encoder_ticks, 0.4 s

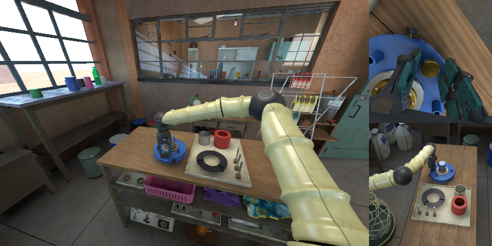R joints 114 20 62 92 -67 -71 -126, 778 24 916, 1 0 -100, -16 99 0, 40. Torso joints 554. Camera 141 -13 1434, 89 -12 -44, -13 -99 0
3343,2272,2752,3091,1282,1237,611,40,554

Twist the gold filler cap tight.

3314,2286,2793,3091,1249,1209,290,40,555
